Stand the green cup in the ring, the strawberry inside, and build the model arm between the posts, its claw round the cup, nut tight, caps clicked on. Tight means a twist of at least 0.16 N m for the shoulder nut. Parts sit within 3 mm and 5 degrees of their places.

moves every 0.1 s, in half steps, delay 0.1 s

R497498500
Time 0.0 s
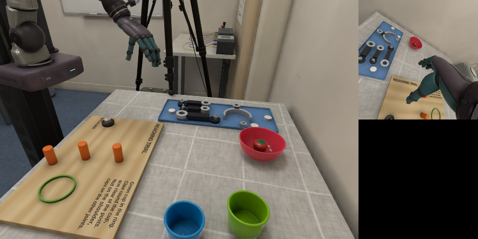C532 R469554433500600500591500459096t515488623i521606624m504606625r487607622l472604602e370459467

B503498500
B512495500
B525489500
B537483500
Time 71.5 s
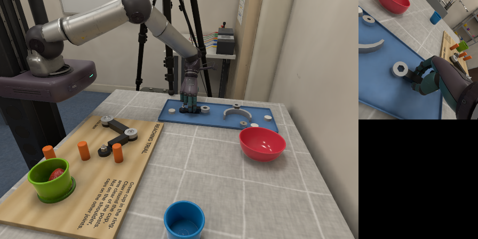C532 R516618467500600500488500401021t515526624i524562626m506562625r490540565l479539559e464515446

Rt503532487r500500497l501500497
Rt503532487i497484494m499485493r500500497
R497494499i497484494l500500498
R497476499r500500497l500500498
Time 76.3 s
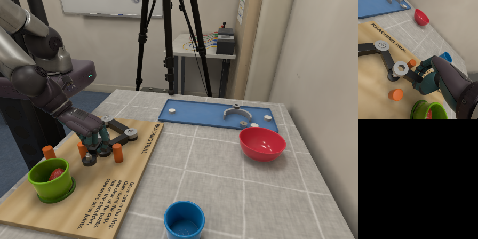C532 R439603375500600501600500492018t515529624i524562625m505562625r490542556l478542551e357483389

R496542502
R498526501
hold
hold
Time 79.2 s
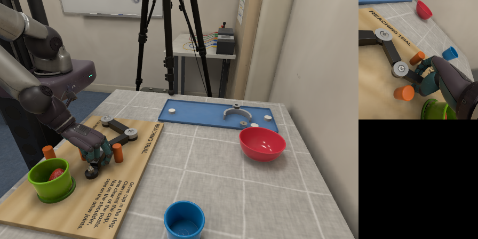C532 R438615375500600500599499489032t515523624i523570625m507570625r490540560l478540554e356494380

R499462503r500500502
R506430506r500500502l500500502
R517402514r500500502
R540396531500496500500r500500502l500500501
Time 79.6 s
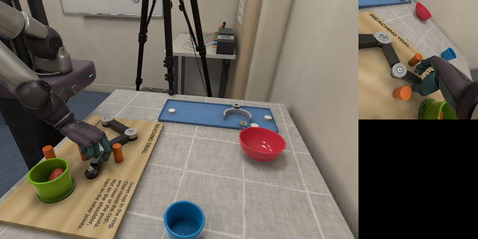C532 R438610375501600500599499489032t515523624i524570625m506570625r490540563l479539558e356489383

R567408552500494500500r500500502
R591436571502490499500
R607462583502488499500
R613482586500488500500
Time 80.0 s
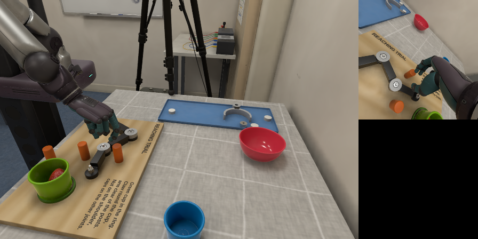C532 R447595382500600500600500492032t515523624i524570625m506570625r490540566l478539559e364476395

R616492587500488500500
R615498590500486500500
R616498592500486500500
R616498592499486498500
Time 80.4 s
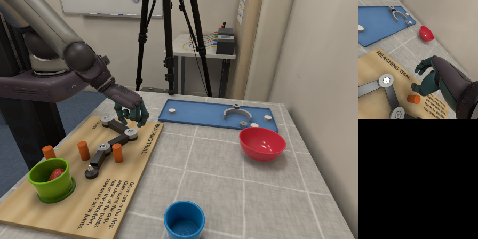C532 R466592396500600500600500499032t515523624i524570625m506570625r490540566l478539559e383472397

R616498592499486498500
R615498590499486498500
R615498590500486500500
R615498590500486500500
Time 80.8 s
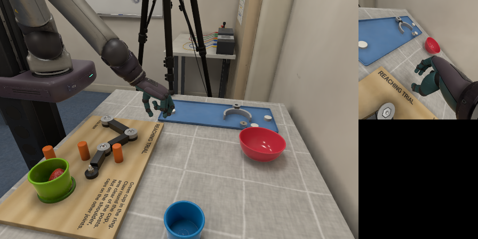C532 R485593411500600500600500507032t515523624i524570625m506570625r490540566l478539559e403472403

R616498592500486500500
R613498591499486498500
R613498591501486497500
R615498590501488497500
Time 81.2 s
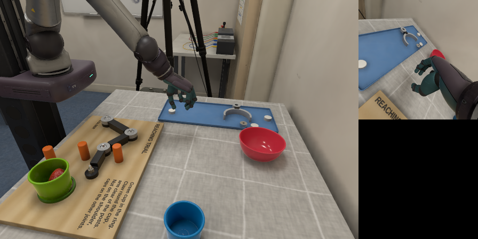C532 R504593426500600500599500515032t515523624i524570625m506570625r490540566l478539559e421473414

R615498590500488500500
R615496590500486500500
R613496591499486498500
R614498588499486498500
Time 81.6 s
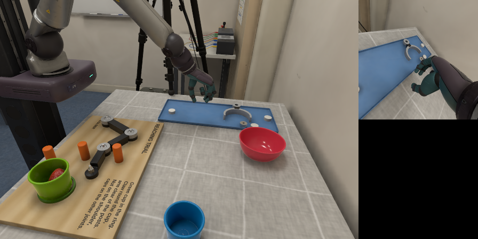C532 R524593441500600500597500523032t515523624i524570625m506570625r490540566l478539559e436478427

R614498588499486498500
R614498588499486498500
R614498588500486500500
R612504589502488499500
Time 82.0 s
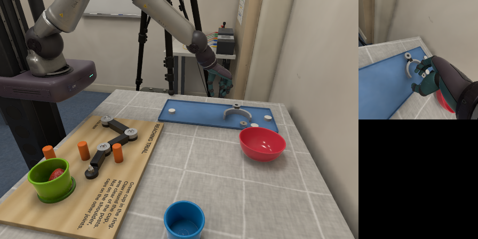C532 R543592455500600500595500531032t515523624i524570625m506570625r490540566l478539559e447487438

R610512586502488499500
R597530577501490497500
R578550560499492498500
R552564540
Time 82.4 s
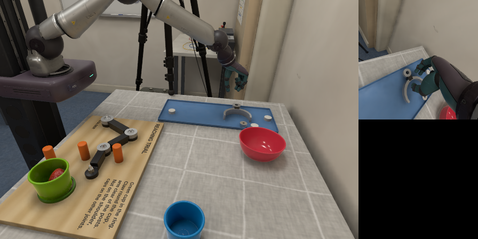C532 R562594470499600500593501537032t515523624i524570625m506570625r490540566l478539559e459503448

R528566521501498497500
R509552509
R502530499
R499512498
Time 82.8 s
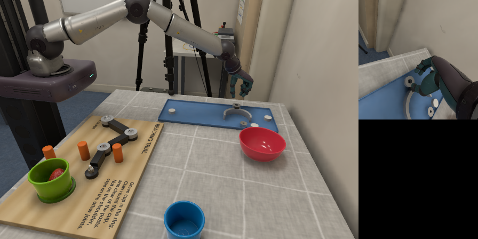C532 R568605475499600500592501539032t515523624i524570625m506570625r490540566l478539559e464516452

hold
hold
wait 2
R496498497
R495498496
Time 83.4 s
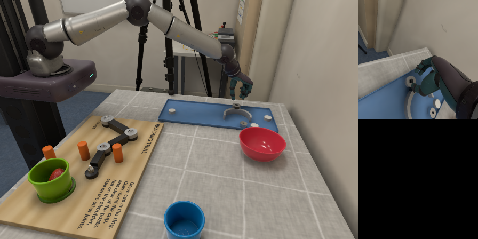C532 R569607475500600500592500539032t515523624i524570625m506570625r490540566l478539559e465517451

hold
hold
hold
Rt500493500i500507500m500507500
Ri500508500m500508500
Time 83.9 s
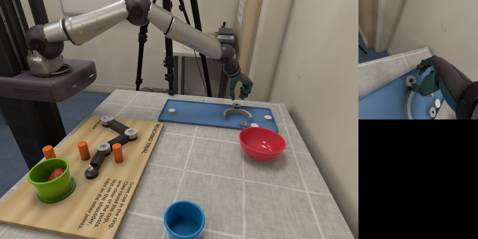C532 R568607475500600500592500539032t515523624i524570625m506570625r490540566l478539559e465517451

Rt500494500
hold
R497500499
R497512499
R496528497
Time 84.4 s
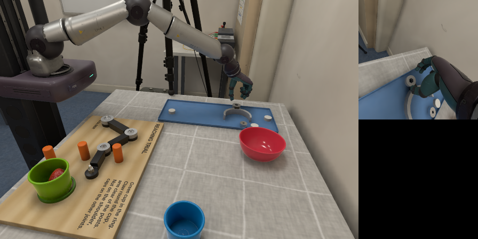C532 R568607475500600500592500539047t515516624i524577625m506578625r490540566l478539559e465517451

R498542496
R498546496
R498542496
R496534497
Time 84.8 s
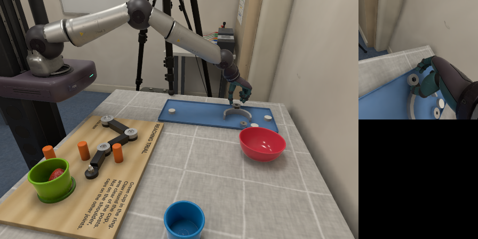C532 R568613475500600500592500539047t515516624i524577625m506578625r490540566l478539559e466521451

hold
R499508498500500500500
hold
hold
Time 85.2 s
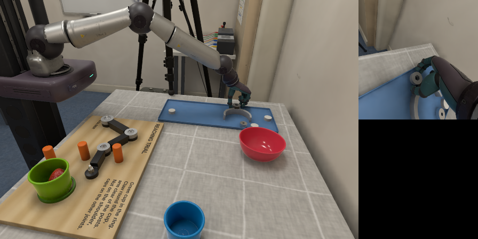C532 R568617474500600500592500539047t515516624i524577625m506578625r490540566l478539559e466524450

R497498499
hold
Rt500505500i500496500m500495500
hold
Rt500505500i500496500m500495500
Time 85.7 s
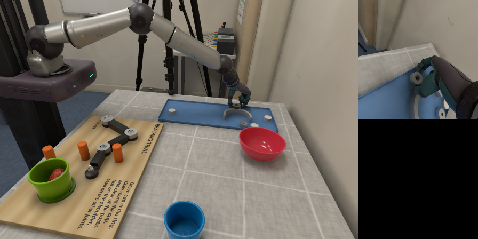C532 R568617474500600500592500539042t515519624i524575625m506575625r490540566l478539559e466524451

Rt500503500i500496500m500495500
Rt500503500i500496500m500495500
Ri500496500m500495500
Rt500498500i500496500m500501500
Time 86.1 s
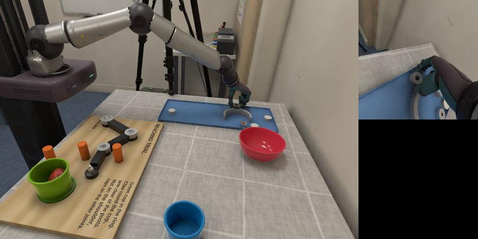C532 R568617474500600500592500539034t515522624i524571625m506570626r490540566l478539559e466524451

Rt500505499i499498500m500497499
Rt502521495i499493498m500490496r500501498l501500498
Rt502528492i498490497m499487495r500500497
Rt502525493i499489497r500500497l501500497
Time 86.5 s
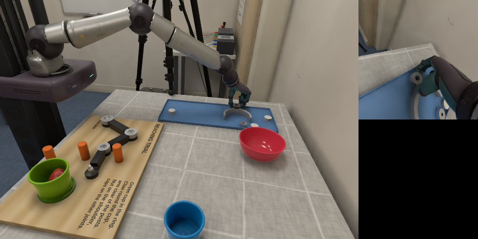C532 R568617474500600500592500539031t515523624i524569625m506569625r490540565l479540558e466524451

Rt502525493i499488497m500487496r500500497
Rr500500497l500500498
Rr500500497l500500498
R497486499
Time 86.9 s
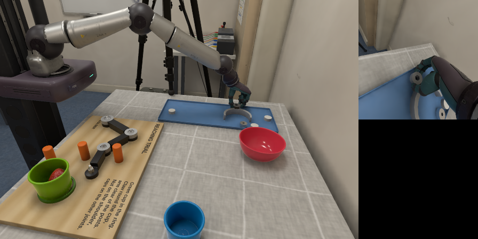C532 R568617474500600500592500539030t515524624i524569625m507569625r490540561l479540555e466524451

R497462499m499487495r500501497l500501498
R496430497
R493398495r500501498l500501498e480436509
R481380483500502500500t502526492i498488497m499486495r500501498l500501498
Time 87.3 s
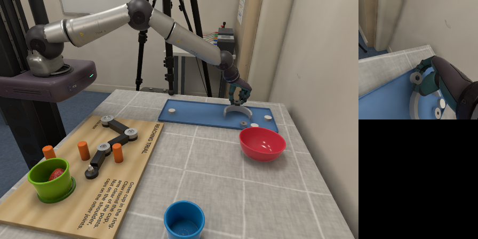C532 R568611474500600500592500539030t515524624i524569625m506569625r490541558l478541553e466521451

R462378468500504500500t503530490i498486496m499484494
R437396448498508501500t503533488i498484495m500483493r499501499
R416422430498512501500t504535487i498483495m500482493r499502499
R401452419501516502500
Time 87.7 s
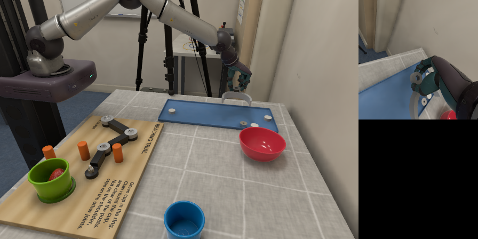C532 R562593469500600500593500537030t515524624i524569625m506569625r490542556l478542551e459504450

R392476411501520502500
R388490408501520502500
R388496408498520501500
R388498408498520501500
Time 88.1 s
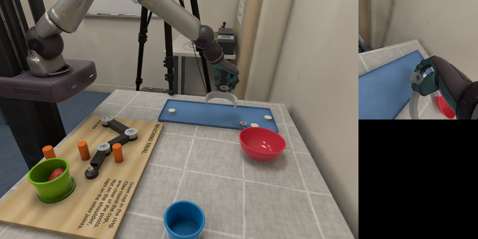C532 R545588455500600501596500526030t515524624i525568625m506568625r490543556l478542551e448487442

R388498406498520501500
R388498406500520500500
R388498406501520502500
R388498408501520502500
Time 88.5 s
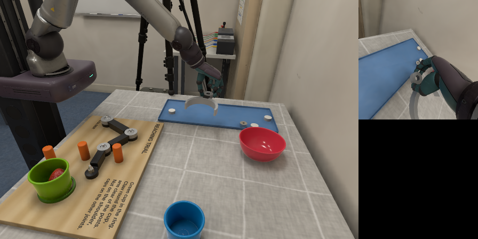C532 R527588439500600500599500515030t515524624i525568625m506568625r490543556l478542551e437477434

R388498408501520502500
R388498408500520500500
R388498408498518501500
R388498408498518501500
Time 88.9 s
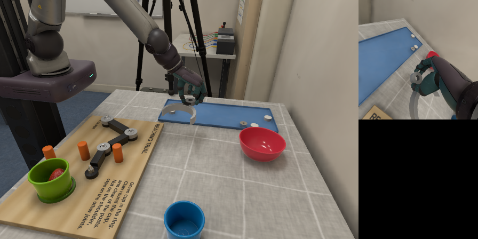C532 R509588424500600500600500503030t515524624i525568625m506568625r490543556l478542551e424471424

R387500409499520503500
R387500409501520502500
R388498408500520500500
R388498408500520500500
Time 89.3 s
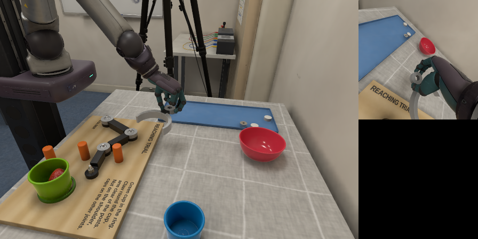C532 R491588409500600500600500492030t515524624i525568625m506568625r490543556l478542551e410468415

R388498408500520500500
R388500408500520500500
R388500408500520500500
R388498408500520500500
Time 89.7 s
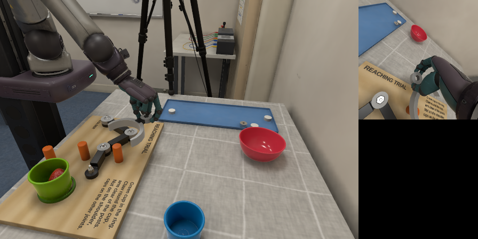C532 R473588394500600500598500481030t515524624i525568625m506568625r490543556l478542551e394467407

R388498411501520502500
R388498411501520502500
R390500412498518501500
R397502415498516501500
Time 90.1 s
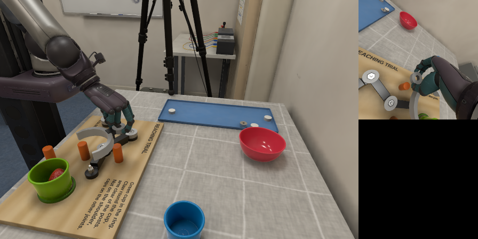C532 R454588379500600501595500470030t515524624i525568625m506568625r490543556l478542551e377468404

R406506424500512500500
R423512437
R443520454500504500500
R463520470
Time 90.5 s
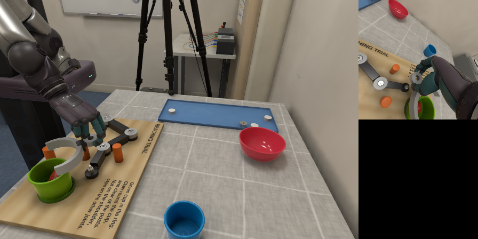C532 R440589366500600500593500464030t515524624i525568625m506568625r490543556l478542551e363471402

R481514485
hold
hold
hold
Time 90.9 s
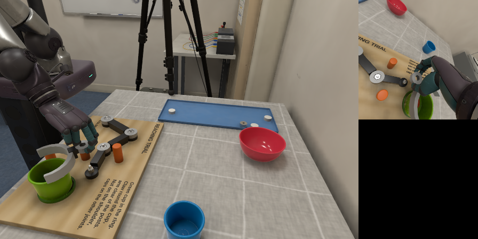C532 R436592364500600500593500463030t515524624i525568625m506568625r490543556l478542551e359474400

hold
hold
R501500502
R502500504
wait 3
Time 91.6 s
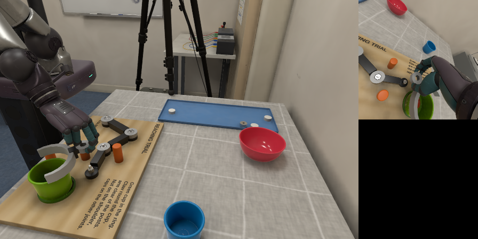C532 R436592364500600500593500463030t515524624i525568625m506568625r490543556l478542551e360474399

R499508503498500501500
R500518504
R498532505497500504500
R500542504496500505500
R499548503494500506500
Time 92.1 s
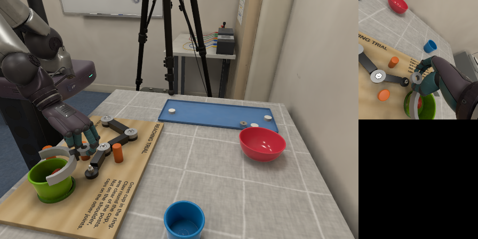C532 R436595364499600499593501463030t515524624i525568625m506568625r490543556l478542551e360475398

R502552504493500504500
R502550504
R502546504
R501538502
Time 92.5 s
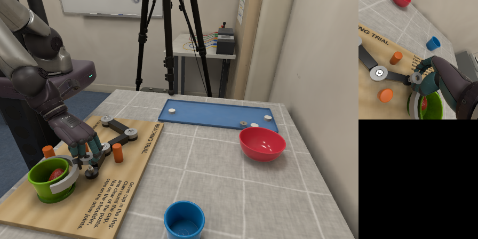C532 R437604364497600496593501463030t515524624i525568625m506568625r490543556l478542551e363479391

R501532502
R501520502
hold
hold
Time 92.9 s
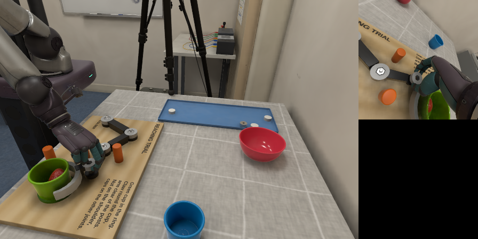C532 R437609365497600496593501463030t515524624i525568625m506568625r490543556l478542551e364484386

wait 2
R498500501498502501500e502500499
R498502501497502504500e505500497
R499506503e506504494
R499510503e505508493
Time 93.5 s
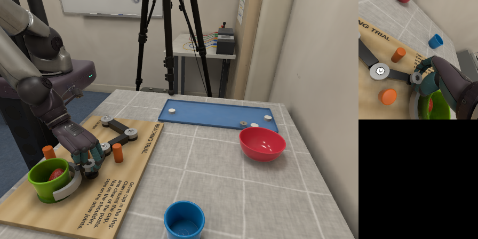C532 R437609364497600495593501463030t515524624i525568625m506568625r490543556l478542551e364484385

R499512503e504510491
R499514503e501512490
R501512502e500512488
R498512501e499514489
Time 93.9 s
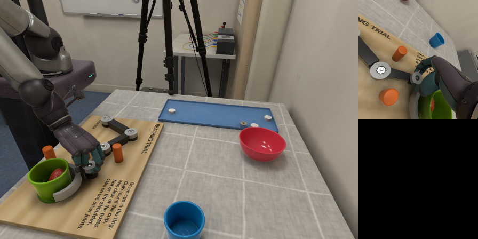C532 R436611365495600495593502462030t515524624i525568625m506568625r490543556l478542551e364485384

R498512501e499512489
R498512501e499512489
Re501508493
hold
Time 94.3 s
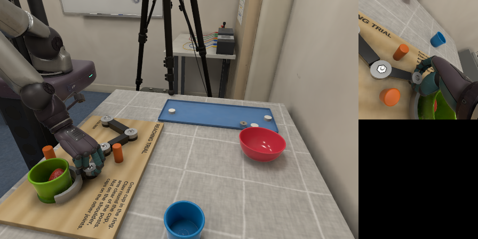C532 R436614365496600495593502462030t515524624i525568625m506568625r490543556l478542551e364488382

hold
Rt503527491i497487497m500487495
Rt501510498i499496499m500495498
Rt500499500i500501500m500501500
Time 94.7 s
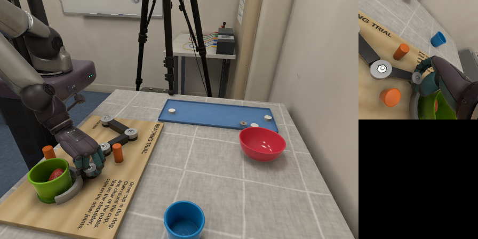C532 R436614365496600495593502462030t515524624i524568625m506568625r490543556l478542551e364488382

Rt500497500i501503500m500503500
Rt500496500i501505500m500505500
Rt500494500i500508500m500507500r500498504l500499501
R500498500t500496500i499504500m500505500l501498505
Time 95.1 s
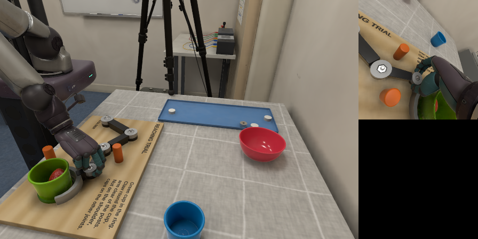C532 R436614365496600495593502462037t515520624i525572625m506572625r490543556l478542551e364488382

Rt500498500m500502500r500498507l500499504
R500484500t500506499i499498500m500497499r500499507l501499506
R499462503t501515498i499494499m500493498r500500503l501500503
R507432505t500506500i500498500m500497500r500500502l501499503
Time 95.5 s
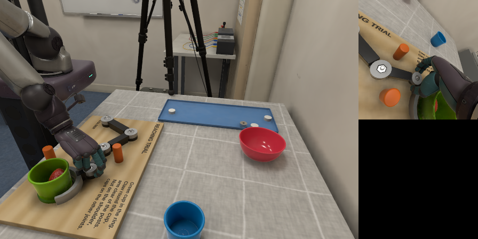C532 R436614364495600495593502462043t515518624i524576625m506576625r490540563l478540556e364487382

R520406512t501513498i499493499m500494499r500500499l500500499
R544400526502496499500t499494501i500501501m500502501r500500502l500500501
R573412542502492499500
R599438556502488499500
